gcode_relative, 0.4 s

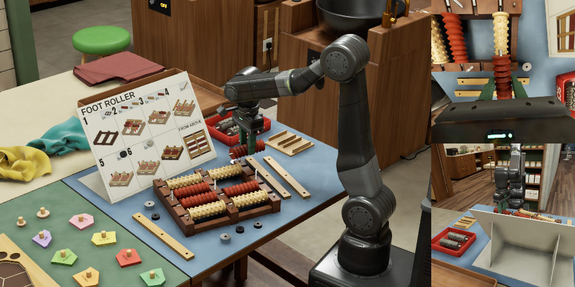R 495 -53 108, 0 -1 -100, 91 -42 0, 37. Base. Camera -529 1541 1168, 51 -71 -48, -81 -58 -1

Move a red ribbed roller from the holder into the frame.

G91 G1 X-9.9 Y86.0 Z-11.2 A0.0 B0.0 C-3.7 S26.6
